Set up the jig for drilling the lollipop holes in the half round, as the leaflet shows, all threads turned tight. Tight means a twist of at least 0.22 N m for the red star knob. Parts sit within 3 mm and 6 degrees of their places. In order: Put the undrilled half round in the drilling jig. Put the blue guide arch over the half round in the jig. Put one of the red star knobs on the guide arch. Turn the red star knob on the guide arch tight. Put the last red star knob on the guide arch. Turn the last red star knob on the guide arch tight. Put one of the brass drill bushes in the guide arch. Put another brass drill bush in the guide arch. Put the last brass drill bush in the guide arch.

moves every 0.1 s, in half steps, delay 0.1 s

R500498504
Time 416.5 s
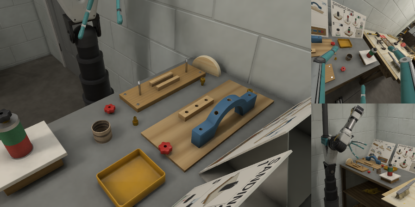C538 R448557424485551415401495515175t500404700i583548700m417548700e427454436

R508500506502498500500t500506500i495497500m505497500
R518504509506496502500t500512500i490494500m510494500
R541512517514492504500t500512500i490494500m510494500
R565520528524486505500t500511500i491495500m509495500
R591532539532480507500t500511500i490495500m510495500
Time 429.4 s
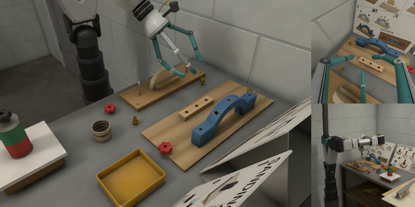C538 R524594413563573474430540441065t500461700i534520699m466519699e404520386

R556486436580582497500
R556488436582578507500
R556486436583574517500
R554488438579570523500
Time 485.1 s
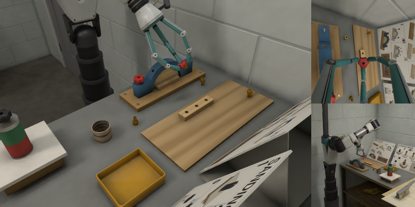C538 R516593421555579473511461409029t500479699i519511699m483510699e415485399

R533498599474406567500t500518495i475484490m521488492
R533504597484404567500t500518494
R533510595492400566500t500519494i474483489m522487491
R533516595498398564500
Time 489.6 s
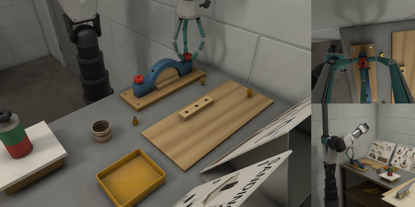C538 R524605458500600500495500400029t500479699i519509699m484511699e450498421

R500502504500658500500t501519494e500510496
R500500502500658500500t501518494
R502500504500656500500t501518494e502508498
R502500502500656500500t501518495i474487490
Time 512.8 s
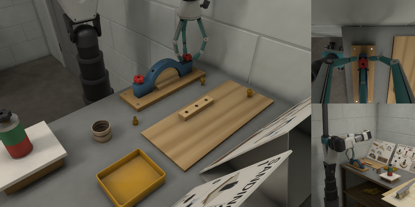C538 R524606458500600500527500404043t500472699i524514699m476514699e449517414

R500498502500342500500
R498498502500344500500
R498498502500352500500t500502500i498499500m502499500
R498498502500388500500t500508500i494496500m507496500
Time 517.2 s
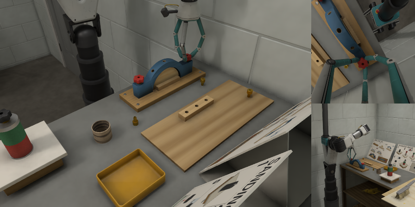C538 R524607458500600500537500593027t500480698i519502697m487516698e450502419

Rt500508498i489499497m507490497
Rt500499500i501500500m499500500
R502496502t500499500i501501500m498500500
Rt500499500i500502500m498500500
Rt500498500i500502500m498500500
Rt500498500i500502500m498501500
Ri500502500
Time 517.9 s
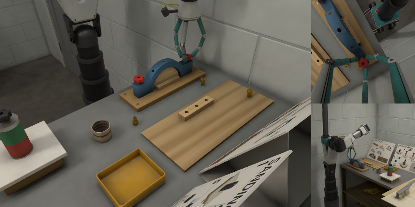C538 R524606458500600500537499593035t500476698i523503698m485518698e450502419

Rt500501500
Ri500502499
R500498502
R500492502i499500500
R502484502500498500500i500499500
R506470494500490500500
R514458486500482500500i499499500
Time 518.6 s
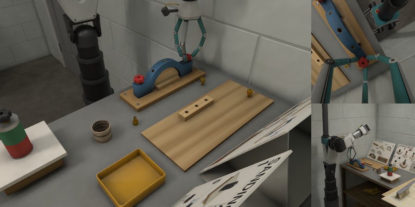C538 R525606458500600500537499593035t500476698i524505698m484518698e450501419

R527456467500466500500
R538464453500454500500t500499502i497508502m496493502
R548494440500440500500t500501502i496507502m497492502
R552524436498434500500t500498501i499506501m496496501
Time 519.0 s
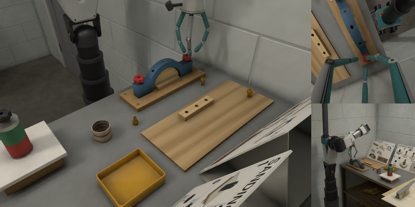C538 R528600454500600501523499597034t500476699i522506698m483516699e450501419

R548550440498434500500t500507498i491496498m508495497
R540562451498440500500t500502500i499499500m501499500
R527556467500452500500t500505499i495497499m506496499
R515544479500466498500t500498501i503502501m497502501
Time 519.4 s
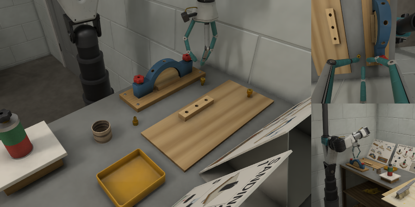C538 R536605444500600501488499599024t500480699i516509698m485509698e453510419

R508526492498480498500
R502512498498490498500
R500502502
R500498502
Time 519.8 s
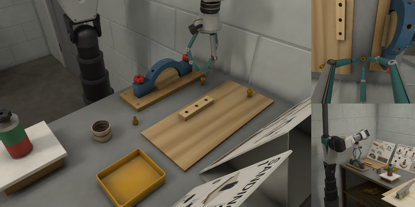C538 R538611441500600501473499596030t500478700i518511699m482511699e454515420

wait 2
R500504502
R500514502
R498528502
R498538502t500503500i498499500m501499500
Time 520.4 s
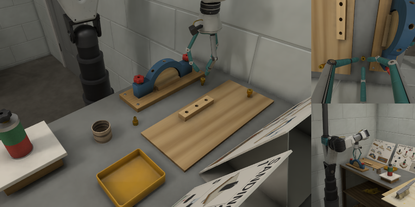C538 R538612441500600500472500596030t500478700i518511699m482511699e454516420

R498542500t500504499i496498499m503498499
R498540500t500508497i490494497m510494497
R498530500t500504500i497498500m503498500
R500520502i499499501m501499501
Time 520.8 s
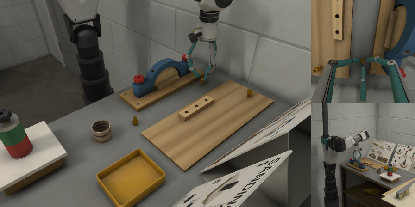C538 R538618441500600500472500596020t500483698i514508698m486508698e455519420

Rt500501502i504502502m496502502
Rt500503499i496498499m504498499
Rt500509497i487493496m513493496
R498498502t500502500i499500500m501500500
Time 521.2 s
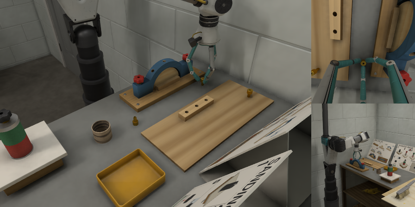C538 R538621441500600500472500596017t500486699i513508699m487508699e455521420

Rt500503499i496498499m504498499
Rt500510497i488494496m512493496
Rt500516494i480489491m520488491
Rt500514495
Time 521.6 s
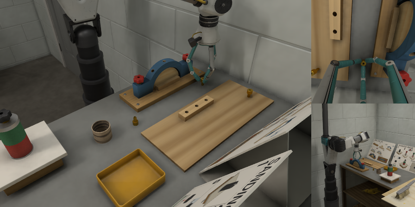C538 R538621441500600500472500596014t500488699i512507699m488507699e455521420

hold
Ri482489492
Rm519489492
hold
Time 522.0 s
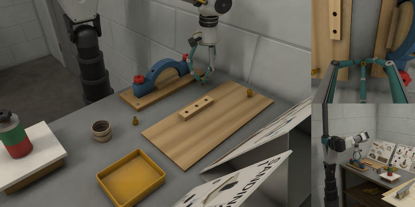C538 R538621441500600500472500596012t500489698i511506698m488507699e455521420

R498498502
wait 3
R500490502
R498478502
R494454500
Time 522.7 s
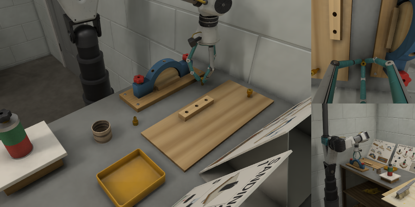C538 R538621441500600500472500596012t500489698i511506698m488507699e455521420

R486432500500498500500
R472408501500494500500
R456392502500492500500
R434386500500490500500
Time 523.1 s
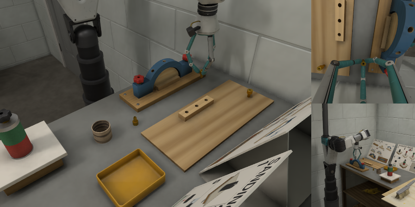C538 R535610440500600500471500596012t500489698i511506698m488507699e453515418

R416390499500488500500
R398406498502488502500
R386426496502488502500i482491492e410428445
R382454496502488502500e412448447
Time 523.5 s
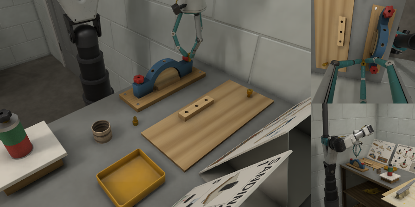C538 R522594440501600500465500594012t500489698i511506698m488507699e442502410

R388478498500488502500
R410498501
R440508500500494502500
R468508501
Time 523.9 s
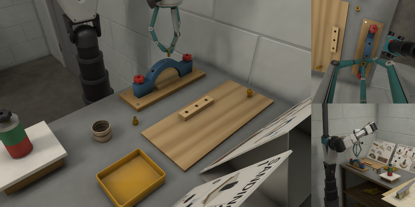C538 R505590439501600500460500591012t500489698i511506698m488507699e428494402

hold
hold
R500498504500500502500
hold
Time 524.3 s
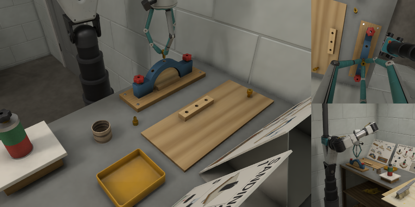C538 R502591439500600501459500591012t500489698i511506698m488507699e426494401

hold
R500504504
R500510504
R500518504
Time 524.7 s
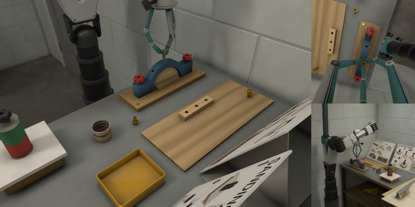C538 R502591439500600501459499591012t500489698i511506698m488507699e426494401

R502520504i482490492m520489491
R502520504
R502516504
hold
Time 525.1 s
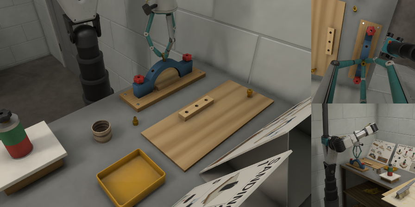C538 R503595440500600501459499591012t500489698i511506698m488507699e427495401

R500504502
hold
hold
R500504502
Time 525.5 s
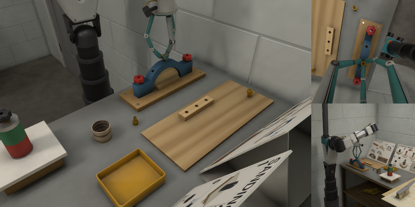C538 R503596440500600501459499591012t500489698i511506698m488507698e427496401

R500508502
R500514502
R500516502
hold
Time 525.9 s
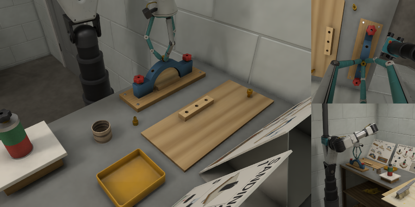C538 R503597440500600501459499591012t500489698i511506698m488507698e427497401

R500506502
hold
hold
hold
hold
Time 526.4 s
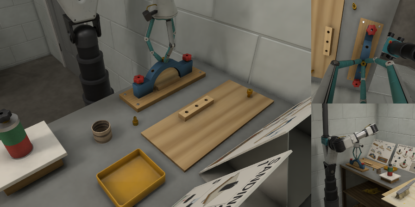C538 R503598439500600501459499591012t500489698i511506698m488507698e428498400

Rt500509497i486493495m515492494
Rt500503499i495498498m505497498
Rt500499500i501500500m499500500
Rt500499500i501500500m499501500
Rt500498500i501501500m499501500
Rt500498500i502501500m499501500
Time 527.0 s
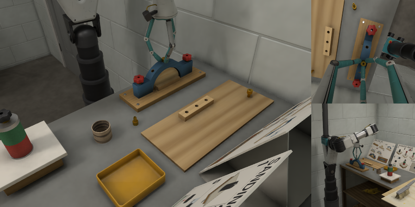C538 R503598439500600501459499591016t500487699i513507699m486508699e428498400

Rt500497500i503502500m498501500
Rt500497500i502501500
Rt500497500i502501500
Rt500497501m499501501
Ri502501501
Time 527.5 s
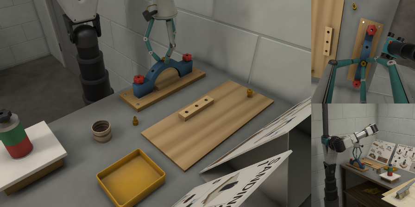C538 R502599439500600501459499591023t500482699i516509699m484509699e428498400

hold
R500496502t500499500m499500500
R502490502
R504484502500498500500
R518476497498492494500
R536470493496484488500t500498500i502501500m498501500
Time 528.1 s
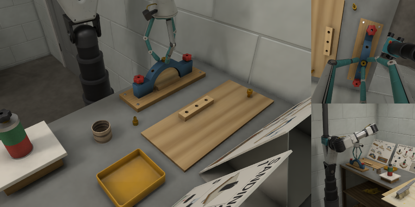C538 R503598439500600501459499591027t500480700i517510700m483510700e427497400

R565472482491474476500
R591480475487464466500
R611494468483456461500
R623508464478452457500
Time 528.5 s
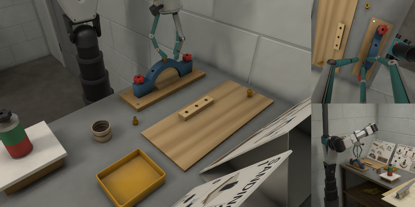C538 R511594437510599498448507585031t500478700i519511700m481511700e428496401

R627518464474450455500
R629526463470450453500
R629534463466452453500
R627540464462452455500e534540513
